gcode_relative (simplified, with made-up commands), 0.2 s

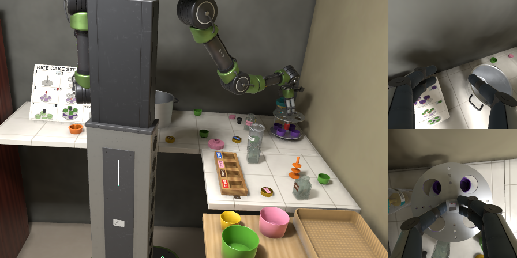R 528 -711 1043, 3 -26 -97, -99 -17 2, 17, tips 0 -17 144, 12 17 146, -12 17 146. L 486 219 1247, 73 -21 -65, -27 -96 0, 60, tips 0 39 145, 12 -38 147, -12 -38 146. Base. Camera -1318 -378 1708, 91 8 -41, 13 -99 8

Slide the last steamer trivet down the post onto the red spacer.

T1 G91 G1 X0.0 Y-0.5 Z-2.8 A0.0 B0.3 C0.0 S2.0
T2 G91 G1 X0.0 Y0.0 Z0.0 A0.0 B0.0 C0.0 S60.1
